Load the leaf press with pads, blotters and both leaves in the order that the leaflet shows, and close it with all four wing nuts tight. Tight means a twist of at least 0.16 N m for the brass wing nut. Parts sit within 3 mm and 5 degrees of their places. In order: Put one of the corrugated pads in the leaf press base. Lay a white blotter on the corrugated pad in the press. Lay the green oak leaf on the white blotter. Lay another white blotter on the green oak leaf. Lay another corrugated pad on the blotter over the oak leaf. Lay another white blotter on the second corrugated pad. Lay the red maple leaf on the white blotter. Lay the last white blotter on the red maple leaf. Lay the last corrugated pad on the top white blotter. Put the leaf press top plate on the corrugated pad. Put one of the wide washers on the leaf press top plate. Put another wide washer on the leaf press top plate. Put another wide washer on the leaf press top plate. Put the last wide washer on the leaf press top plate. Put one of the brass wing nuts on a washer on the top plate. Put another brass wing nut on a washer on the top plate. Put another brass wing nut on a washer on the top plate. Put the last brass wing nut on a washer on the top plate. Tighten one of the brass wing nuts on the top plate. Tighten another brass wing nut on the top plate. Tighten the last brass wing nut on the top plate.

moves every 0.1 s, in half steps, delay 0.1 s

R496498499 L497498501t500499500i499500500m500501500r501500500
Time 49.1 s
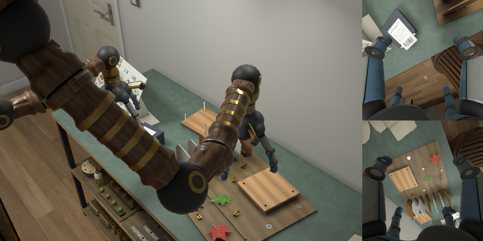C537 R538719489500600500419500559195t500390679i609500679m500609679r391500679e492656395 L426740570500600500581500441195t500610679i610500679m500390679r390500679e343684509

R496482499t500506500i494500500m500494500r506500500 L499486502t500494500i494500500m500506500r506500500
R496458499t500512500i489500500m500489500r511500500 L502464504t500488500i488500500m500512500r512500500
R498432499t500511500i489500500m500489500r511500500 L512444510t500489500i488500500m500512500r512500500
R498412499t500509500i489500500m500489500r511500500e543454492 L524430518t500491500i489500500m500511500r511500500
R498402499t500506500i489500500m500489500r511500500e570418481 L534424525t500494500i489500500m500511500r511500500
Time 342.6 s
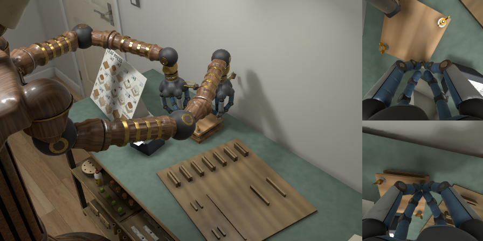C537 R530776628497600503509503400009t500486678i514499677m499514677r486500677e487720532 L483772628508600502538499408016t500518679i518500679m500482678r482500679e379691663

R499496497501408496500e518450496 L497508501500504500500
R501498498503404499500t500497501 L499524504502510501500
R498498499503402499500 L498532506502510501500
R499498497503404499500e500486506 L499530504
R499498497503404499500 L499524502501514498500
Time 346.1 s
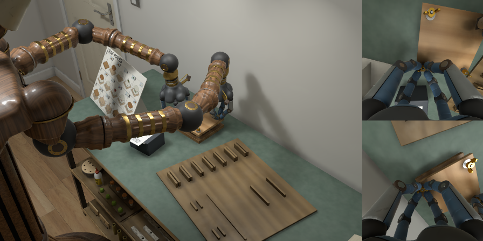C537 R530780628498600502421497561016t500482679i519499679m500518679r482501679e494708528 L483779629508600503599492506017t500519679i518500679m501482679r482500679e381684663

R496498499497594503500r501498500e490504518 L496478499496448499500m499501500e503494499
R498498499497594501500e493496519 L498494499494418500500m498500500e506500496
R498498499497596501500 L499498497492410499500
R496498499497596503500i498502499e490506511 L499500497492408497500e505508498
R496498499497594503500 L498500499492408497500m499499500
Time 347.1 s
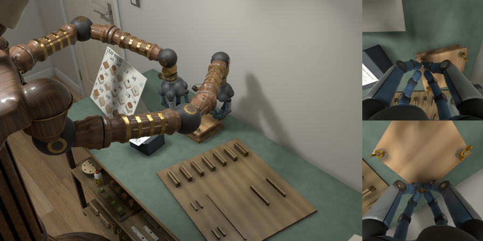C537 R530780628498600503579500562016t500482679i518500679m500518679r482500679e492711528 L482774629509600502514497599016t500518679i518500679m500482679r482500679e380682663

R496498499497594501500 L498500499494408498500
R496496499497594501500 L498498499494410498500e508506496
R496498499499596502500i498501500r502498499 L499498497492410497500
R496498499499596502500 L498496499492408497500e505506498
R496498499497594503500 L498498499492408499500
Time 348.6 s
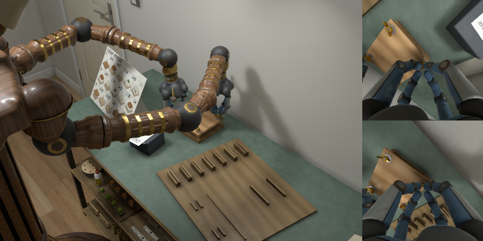C537 R529774628498600502566503425016t500482679i517500678m500518679r483499678e493708528 L482774629508600502440507420016t500518679i518500679m500482679r482500679e380683663

R498500499503406499500e497488509 L499498497492408497500e503512497
R496498499503408499500 L499498497494410498500
R497496497503408499500 L498514499496436499500
R496498499503406499500e494494511 L501538498498474499500
R498500499503426499500 L500538500
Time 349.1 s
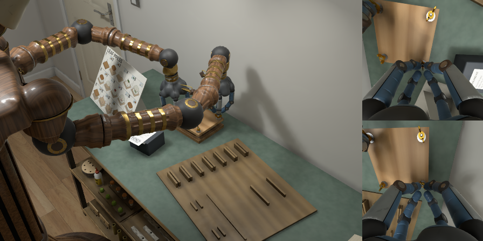C537 R530774628497600502600502504016t500482679i518500679m500518679r483500678e494705528 L482775629508600502515501401016t500518679i518500679m500482679r482500679e380686663

R498498499501464498500 L500518500
hold
R497496497500500500500
hold
hold
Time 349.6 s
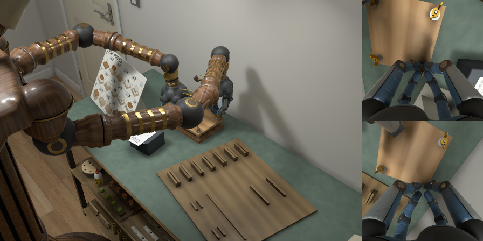C537 R530774628497600503593501538016t500482679i518500679m500518679r483500678e495704527 L483781629508600502517501401016t500518679i518500679m500482679r482500679e381689663

R498498499501462498500 L498498499502540501500e503498497
R498498499503422499500 L498498499506580500500
R498498499503408497500 L498498499508594501500e506498496
R496500499503408497500 L496498499508594503500r500499499
R496496499503408497500 L498498499508596503500r500498499e508496496
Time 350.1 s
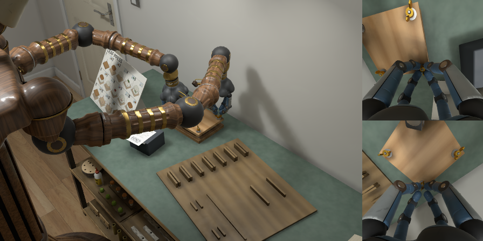C537 R530774628497600503566500575016t500482679i518500679m500518679r483500678e495703527 L483781629508600502470505405016t500518679i519498679m500482679r482501680e381688663

R499498497501408498500e495492513 L499498497508596503500i499502499
R499496497501408498500 L499496497508596501500i498503499
R498494499503408497500 L498496499508594501500
R496502499503408497500e496496511 L496502499508594503500i498503500r502498499e506504496
R498498499503408497500 L498500499508596503500
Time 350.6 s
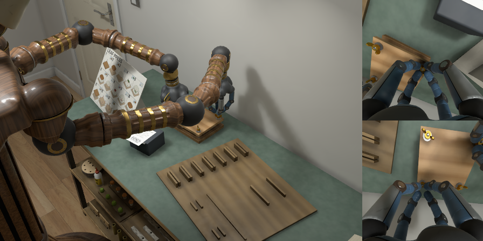C537 R530774628497600503484497599016t500482679i518500679m500518679r483500678e495702527 L483780629508600502407509465016t500518679i518499679m500482679r481500679e381687663

R499496497503408497500 L498498499508596503500e508500494
R497498497501408496500 L496498499508594503500
R496498499501408496500 L498498499508594501500e506498496
R496498501503408499500 L498498499508594501500i499502499r502500499
R498496499503410499500e495490515 L498498499508596501500e505500493
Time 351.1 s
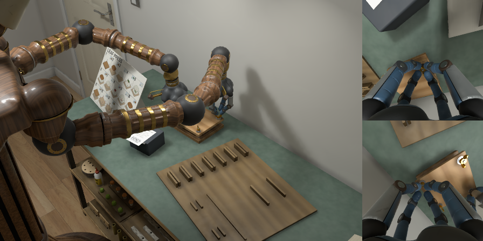C537 R530774628498600502414497551016t500482679i518500679m500518679r483500678e496700527 L483781629508600502415506553016t500518679i517500679m500482679r481499679e381685662

R499498497503410497500 L498500499508596503500
R499496497503408497500 L498498499508594503500r502500500e506504496
R497498497503408497500 L498498499508594501500
R496512499501432498500e489506513 L496498499508596501500r502499500e506500496
R496532501501470498500e488512521 L496498499508596501500r502499499
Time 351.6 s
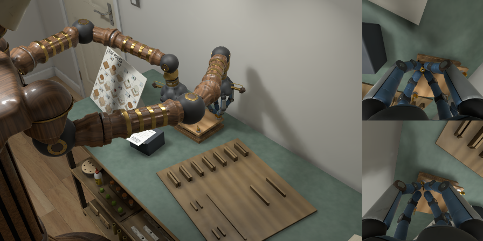C537 R530774628497600503406498466016t500482679i518500679m500518679r483500678e496699527 L483781629508600502489499599016t500518679i518500679m500482679r482501679e382685662

R496538501500508500500e487518519 L498498499508594501500
R498522499500552500500e491518514 L498498499508594503500
R498504499499584502500e492510510 L498498499508596503500r502498499
R496498499499596502500 L498498499508596501500
R496498499497596503500m498499500 L496498499508594501500i499500499e505504498
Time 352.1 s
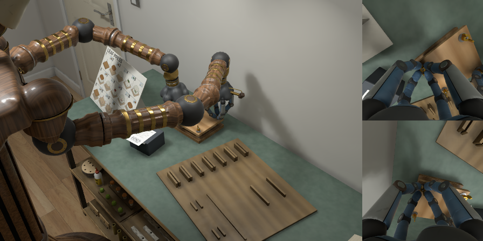C537 R530780628497600503401498487017t500482679i518500679m502518679r483500678e495702528 L483781629508600502572493569016t500518679i518501679m500482679r482501679e382683662

R496498499497596503500e492504516 L496498499508594501500r502498499
R496498499497596503500m498499500 L498498499508596503500r502497499
R496496499497594501500m498499500e485530514 L496488499506578502500
R496498499497594501500t500501499 L494470498504538501500
R496498499497596503500t500502499 L494458498501500498500r501497499
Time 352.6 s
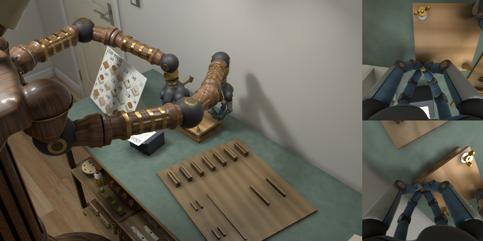C537 R530780628497600503429496571017t500481679i518500679m501518679r483500678e494706528 L483780629508600502599493491016t500518679i517501678m500482679r483501679e382683662

R496498499497596503500m498499499e490504518 L496470499496458499500i500499501e500488500
R496498499497596501500 L498490499494424498500r499501501e506496496
R498498499497596501500 L500498500492410497500r498502501e506502496
R498498499499594504500 L498500499492408499500
R496498499499594504500 L496498499492408499500
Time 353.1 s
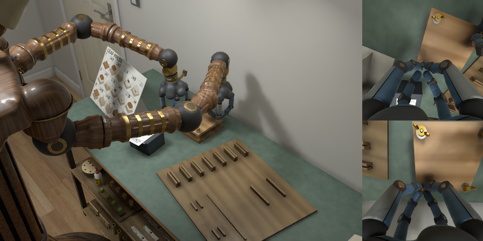C537 R530780628498600502513498599016t500482679i518500679m499518679r483500678e493709528 L482774629508600502594491534016t500518679i517500679m500482679r483499679e381679663

R496498499497596501500t500502499 L498496499492408497500e505506498
R496498499497596501500m500499500 L496498499492408497500
R499496497497594501500e489504513 L498498499492408497500e508502494
R499500497497594503500 L498500499494408500500
R498498499499596504500e491502518 L500498500494408500500e508504494
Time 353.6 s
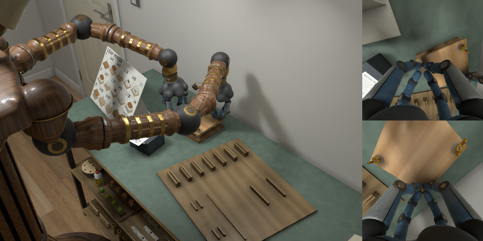C537 R530780628498600503586501551016t500483679i518500679m500518679r483500678e492712529 L482774629508600502533495594016t500518679i517500679m500482679r482500679e381679663

R498498499499596502500 L499500497492408497500
R498496499497596501500e492502510 L497498497492408497500e503504497
R496498499497596501500 L496498499492408497500
R496498499497594501500e492504512 L498496499492410497500e506504496
R496498499497594503500e483514517 L498498499492410497500
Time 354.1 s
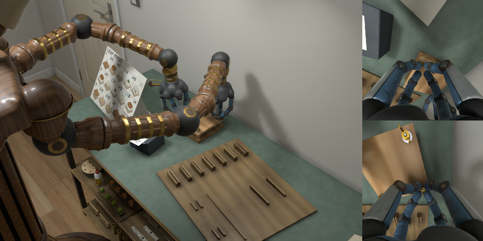C537 R530780628498600503593503463015t500482679i518500679m500517679r483500678e491714529 L482774629508600502448502586016t500518679i517500679m500482679r482500679e381679663

R499496497499596504500 L498498499492408497500
R498500499497596501500 L498500499492408499500e506506496
R496498499497594501500m499499499 L498498499492408499500
R497482497497566501500t500501500e486506516 L498496499492408497500
R499462497500528500500t500499500m499499499e492492516 L498498499492408497500
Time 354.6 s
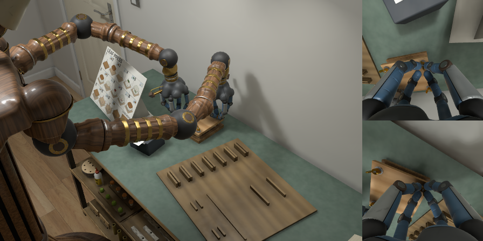C537 R530780628497600503529503404015t500483678i518500679m500518679r483500678e489719531 L482774629508600502401508515016t500518679i517500679m500482679r482500679e381679663

R498460499501488498500e506470508 L498498499492408497500
R497478497501444498500e516456502 L497500497492408497500
R499494496501416498500e512462502 L499500497492410497500
R501498496503408499500m500501501 L498498499492410499500
R498498499503408499500 L498498499492408499500e506504496
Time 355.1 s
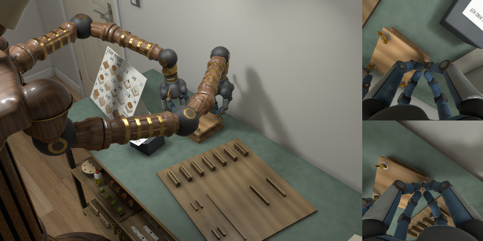C537 R530774628498600502551503414015t500482678i518500679m500517678r483500678e491714530 L482774629508600502426508434016t500518679i517500679m500482679r482500679e381679663

R496498499503408497500e502486507 L498498499492408497500
R496496499503408497500 L498496499494408498500
R499494497503408497500 L498510499494430498500
R499500497503406499500 L501534498496466499500
R498500499503404499500e500482511 L500540500500506500500
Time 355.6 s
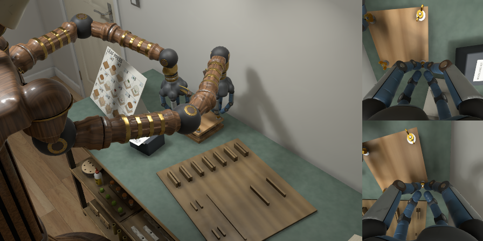C537 R530774628498600503599502484017t500482678i518500679m500518679r483500678e492711529 L482775629508600502497502400016t500518679i517500679m500482679r482500679e381679663

R498498499503406499500 L500522500506552500500e510516495
R499496497503408497500 L498504499508584501500e505504498
R497496497503408497500 L496496499508596501500
R496498499501408496500 L498498499508596503500e505506498
R496498501501408498500 L498498499508594503500
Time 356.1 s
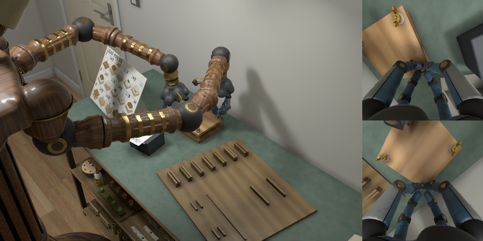C537 R530774628498600503574500567017t500482678i518500679m500518679r483500678e494708528 L483781629508600502450506414017t500518679i517500679m500482679r482500679e382682662

R498498499503408499500 L498498499508594503500m501501500e506502496
R499498497503408497500 L498498499508596503500t500499499
R499498497503408497500e499486510 L498498499508596501500e506504496
R496496499501408496500 L498498499508594501500m501502500
R498496499501408496500 L498498499508594503500m502502500e506504496
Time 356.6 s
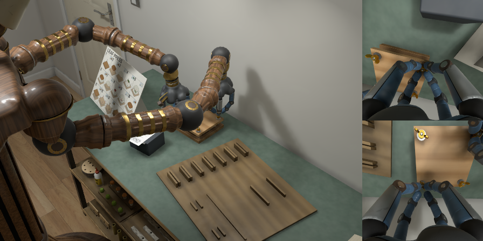C537 R530774628497600503495497600017t500482678i518500679m500518679r483500678e494706528 L483781629508600502401508487017t500518679i517500679m499482679r482500679e382682662

R496498499503408499500 L499500497508596503500t500498499
R496498499503408499500 L499498497508596503500m502502499e506504496
R499498497503408497500 L496498499508594503500
R499498497503408497500e497490509 L496498499508594501500t500499500e506502496
R497498497503410497500 L496498499508596501500
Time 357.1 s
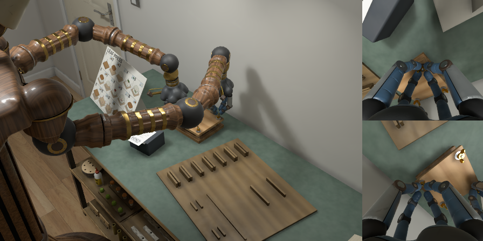C537 R530774628497600503420496560017t500482678i518500679m500518679r483500678e495704528 L483781629508600502428504570015t500518678i517500679m499482679r482500679e382682662

R496496499503410497500 L498498499508596501500m503501499e505506498
R498498499501408496500 L498500499508594503500
R498500499501412496500 L498498499508594503500e508504494
R496518499503444499500 L496498499508596501500m503501499
R496536499502480501500 L498498499508596501500e506500496
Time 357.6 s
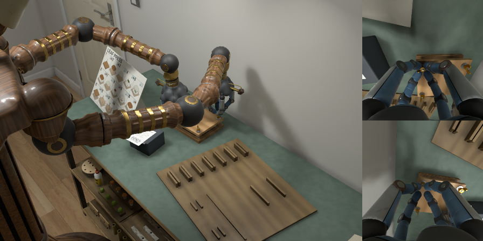C537 R530774628498600502402498478017t500482678i518500679m500518679r483500678e495702528 L483781629508600502511497599014t500517679i517500679m499483679r482500679e382682662

R496534499500522500500e486532521 L498498499508594503500
R496514501498564499500e478548520 L498498499508594501500m503500500
R496502499497574501500e477542522 L496498499506580500500
R496502499499544502500 L496498499504544501500
R496498499500514500500 Lm502500500
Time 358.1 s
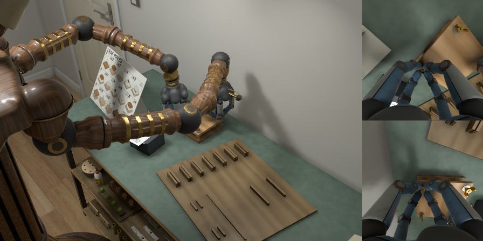C537 R530780628497600503400497505017t500482678i519499679m500518679r482501679e492711529 L483781629508600502582492556015t500517679i517500679m501483678r482500679e382681662

Ri499501499 Lt500500499
Rr500499500 Lt500500499m501500500
R498498499500514500500i499502499e490508516 L498498499503514499500t500499500
R498498499497552501500r500499501 L498498499504552499500t500499500
R496498499497584501500 L498494499506576502500
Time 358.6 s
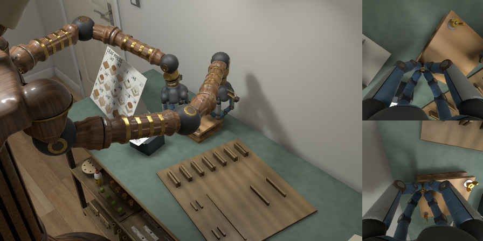C537 R530780628497600503401497515017t500482678i519499679m500518679r482501679e492713529 L483781629508600503588492548016t500518679i517500679m501483678r482500679e382681662

R496498499497594501500i498502499e490506511 L496478499504554501500m500500501e503494499
R496498499497594501500 L494458498e500480500
R496496499497596503500i498503500 L494462498498474499500e498480499
R496498499499596504500r501498499 L497484497494434498500m499500499e503494497
R498498499499594502500 L498498499492414497500e508506496
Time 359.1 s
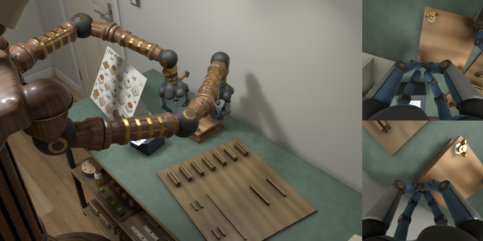C537 R530780628497600502447497584017t500482678i518499679m500518679r481500680e490716530 L482775629508600502598491520015t500517679i517500679m501482680r482500679e381677662

R498498499497594501500r502499499 L500496500492408499500
R496500499497596503500r502499499 L498500499492408499500e506506496
R498498499497596503500i498502499 L498500499494408498500
R498498499497596503500 L498498499494408498500
R496498499497596501500r502500499 L499496497492408497500e505506498
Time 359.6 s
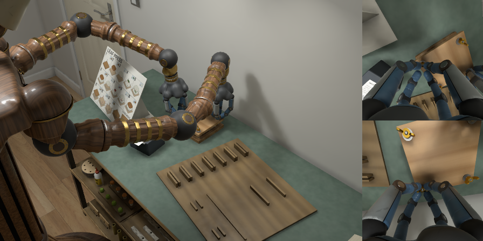C537 R530780628497600503534498594017t500482678i517500679m500518679r482499679e488720531 L482775629508600502548494587015t500517679i517500679m500482678r482500679e381677662

R496498499497594501500i499502499 L496498499492408497500e505502498
R499498497497594501500 L496498499492408499500e506500496
R497500497497596501500 L498500499492408499500
R499498497497596501500 L500498500492408497500e506504496
R498498499499594502500e491502514 L499498497492410497500
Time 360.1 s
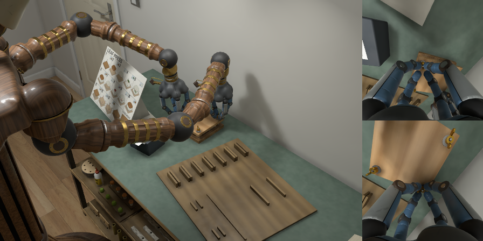C537 R530781628497600502595502531017t500482678i517501679m500518679r483501679e485724533 L482775629508600502463501593015t500517679i517500679m500482678r482500679e382677662

R496498499499594502500 L497498497492410497500
R497498497497596501500 L498498499492408497500
R496500499497596503500i499501499r501498499 L498500499492408499500e506506496
R498498499497596503500 L498498499492408499500
R498498499497594501500 L499498497492408497500
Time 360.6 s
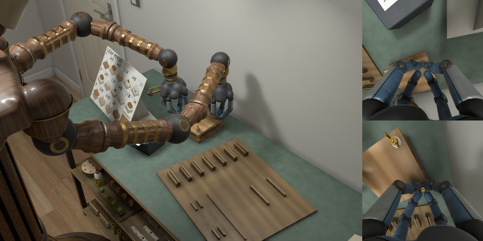C537 R530781628497600503583504444017t500482678i518501679m500518679r483501679e483727535 L482775629508600502405507532015t500517679i517500679m500482678r482500679e382676662

R497490497497580501500e491496514 L498498499492408497500e506504496
R497470497500542500500i499500500e501484509 L498498499492408497500
R499456497501506498500i499500500 L499498497492408497500
R499468497501462498500r500499500 L497498497492410499500e506504496
R499490497501426498500i501499501r499501501 L498498499492410499500
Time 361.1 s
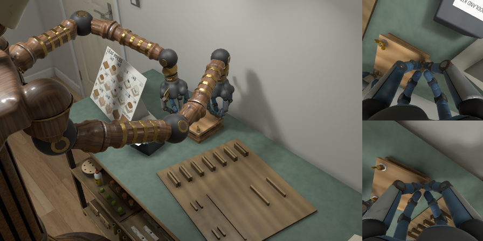C537 R530775628498600503543504410017t500482678i517501678m500518679r483499678e482727536 L482775629508600502416508447015t500517679i517500679m500482678r482500679e382675662

R499498497503410499500 L498498499494408498500
R498496499503406499500e517464493 L498498499494408498500e505500498
R498496499503408497500e531448483 L498498499492408497500
R499496497503408497500e536438481 L498496499492408497500
R499498496503408499500e534432482 L498504499494418498500
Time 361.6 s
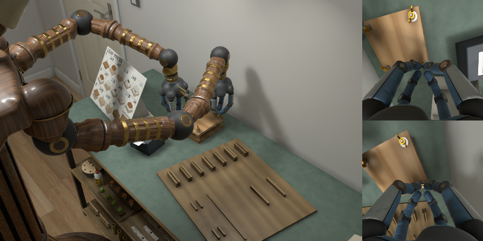C537 R530774628498600502595503468017t500482678i518500679m500518679r482500679e487720533 L482774629508600502487503401015t500517679i517500679m500482678r482500679e382674661

R499496497503406499500e522444493 L501522498496452499500
R501496496503406499500 L501540498498488499500
R498498499502406501500 L500532500503534499500
R498498499502408501500e497486508 L497512501506574500500e506514500
R496498499503408499500 L498498499508592501500e506502496
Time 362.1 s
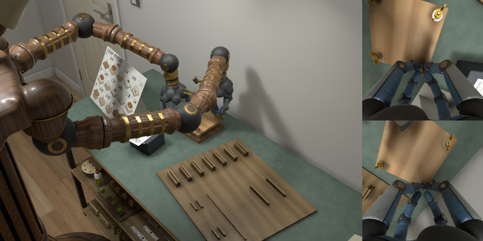C537 R530774628498600502584501554017t500482678i518500679m500518679r482500679e492710529 L483781629508600502515501401015t500517679i517499679m500482678r482500679e383678661

R498496495503408497500 L499496497508596503500i500502499
R497498497503408499500e497488509 L498498499508596503500e505512498
R498498499503408499500 L498498499508596501500i500503499r501499500
R497498501503408497500 L496498499508596501500e505508498
R496498499503408497500 L496498499508594503500i499503500
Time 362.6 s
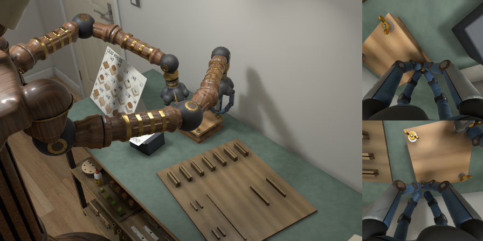C537 R530774628497600503512498599017t500482678i518500679m500518679r482500679e494707528 L483781629508600502432507427015t500517679i518499679m500482678r481501679e383678661

R496496499503408497500 L498498499508594503500e506506496
R498496499501408496500e495488513 L498498499508594503500i499504500
R499498497501408496500 L496498499508596503500r501499499
R496498499503408499500 L496498499508596501500
R496500499503408499500e496490511 L498500499508594501500e505510498
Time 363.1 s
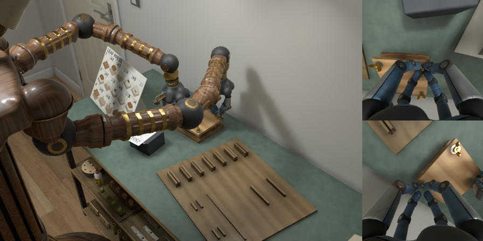C537 R530774628498600503431497573017t500482678i518500679m500518679r482500679e494705528 L483781629508600502401508509015t500517679i518500679m500482678r482500679e383678661

R498496499503408497500 L498498499508594503500
R499496497503408497500 L498498499508596503500e506504496
R497498497503408497500 L498500499508596501500
R499498497501408496500 L498498499508594501500e506506496
R498498499501410496500e495488513 L496498499508594501500i499502499r502499499
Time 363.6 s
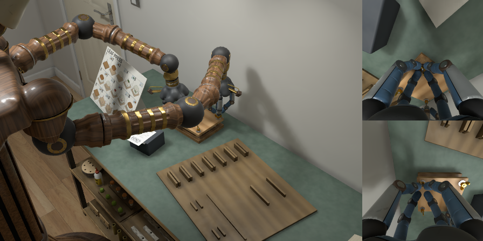C537 R530774628497600503400497493017t500482678i518500679m500518679r482500679e495703527 L483781629508600502446503584015t500517679i518501679m500482678r482500679e383679661

R496508501503430499500e495484513 L498498499508596501500
R498526499503466499500e493500514 L498496499508596503500
R496542499500504500500 L499500497508594503500i498501499r502499500
R496524499499548502500 L499498497508594501500
R496504499499582502500e492514510 L496500499508596501500i498500500e503510499
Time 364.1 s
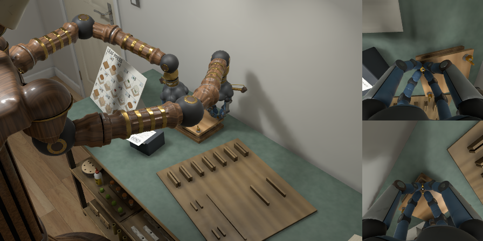C537 R530780628497600502414499449017t500482678i518500679m500518679r482500679e495703528 L483781629508600502532496595015t500517679i518502679m500482678r482501679e383679661

R496498499497594501500 L496498499508596501500i498499500r501498500
R496498499497596501500e493502514 L498498499508594501500e506506496
R496498499497596503500m499499499 L498500499508594503500r501497499
R499498497497596503500 L498498499508596503500e508506494
R498498499497596501500t500501501m499498499 L496490499506580500500i499500499
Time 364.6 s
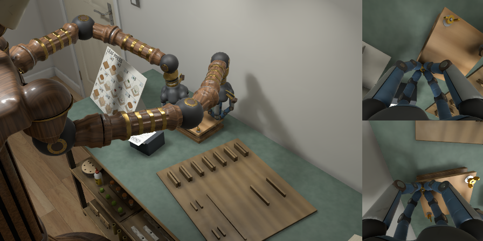C537 R530781628497600503405497531018t500482679i518500679m501519679r482500679e494705528 L483781629508600502594492533015t500517679i518500679m500482678r483501679e383680661

R496498499497596501500 L494470498504542499500
R496498499499594504500m498498499e492506510 L494458498502506501500
R497498497499594504500m498498499 L496468499498462499500e501486498
R499498497497596501500t500501499 L498488499494426498500i501500500r500501500e503496497
R498498499497596501500t500501499 L498498499492410497500e506500496
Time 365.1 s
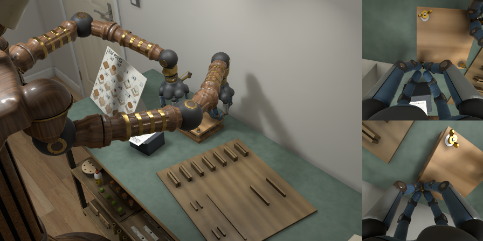C537 R530781628497600503466496594017t500482680i518500679m500518679r482500679e494707528 L482775629508600503599492508015t500517679i516500678m500482678r483498678e382676662

R496498499497594503500t500501499 L498500499492408499500
R496498499497594503500 L499498497492408499500r499501500e506504496
R496498499497596503500 L499498497492408497500
R496496499499596502500t500501499 L497498497492408497500e506500496
R496498499499596502500e494506511 L496500499492408497500
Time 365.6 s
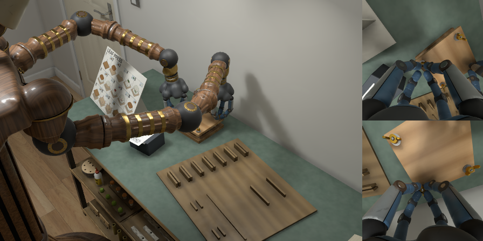C537 R530781628497600502553500585016t500482679i518500679m500518679r482500679e493709529 L482775629508600502558493581015t500517679i517500678m500482678r482500678e382675662

R498498499497596501500 L498498499492408497500
R498496499497594503500t500501499 L498496499492408497500
R496498499499594504500 L497500501492408499500e508504494
R496498499499596502500e494506511 L498498499492410499500
R499498497497596501500 L499496497494410498500
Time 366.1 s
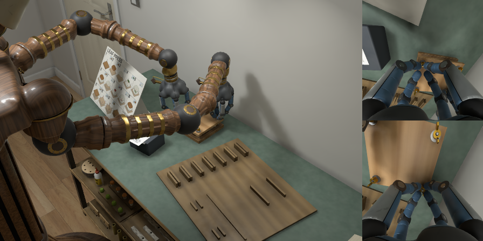C537 R530781628497600503599503510016t500482678i518500679m499518679r482500679e492712529 L482775629508600502474500597015t500517679i517500678m500482678r482500679e382674662

R499496497497594501500t500501500 L498498499494408498500
R496498499497594503500m500499500e491504514 L498500499492408497500e507508498
R498498499497596503500 L498498499492408497500
R498498499497596501500 L498498499492408497500e506500496
R497498497497594501500 L498498499492408497500
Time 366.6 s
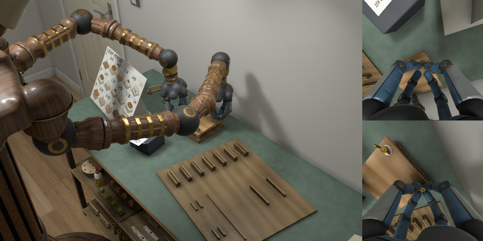C537 R530781628497600502569504428016t500482679i518500679m500518679r482500679e491714530 L482775629508600503409506542015t500517679i517500678m500482678r482500679e382673661

R497498497499570502500 L498498499494432498500e506500496
R496498499500532500500
Rm498499499 L498498499498494499500
hold
hold
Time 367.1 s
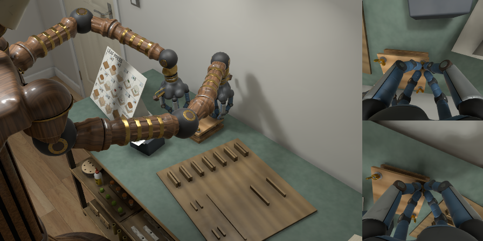C537 R530781628497600503525503403016t500482679i518500679m501518679r482500679e490717530 L482775629508600502401508495015t500517679i517500678m500482678r482500679e383672661

R499486497 L499498497498478499500
R499464497 L499498497496440499500
R499458497500486500500e506466508 L496498499494414498500e508500494
R499474497501450498500t500499500e506466506 L496498499492408499500
R499490497503420499500m501500501e502476507 L498496499492408497500
